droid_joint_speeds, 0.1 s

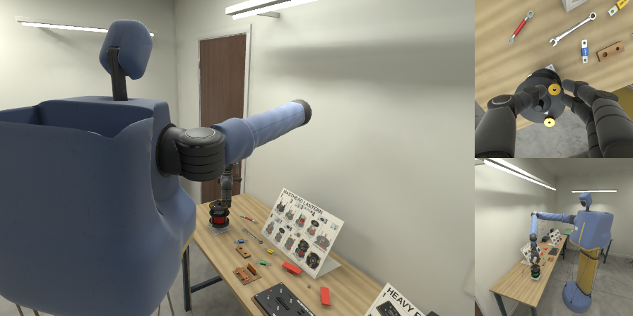R joints 99 30 -122 106 -62 0 -32, 719 -146 1038, 0 0 -100, -96 -27 0, 26, tips 0 -25 177, 15 23 178, -15 23 178. Torso joints 934. Base. Camera -627 -501 1780, 92 21 -32, 23 -97 3

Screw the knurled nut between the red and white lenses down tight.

[0.12, -0.07, -0.21, 0.01, 0.20, 0.07, -1.80, 0.83, 0.000, 0.000, 0.000, 0.000, 0.000, 0.000, 0.000, 0.000, 0.000, 0.001, 0.000, 0.000, 0.00]
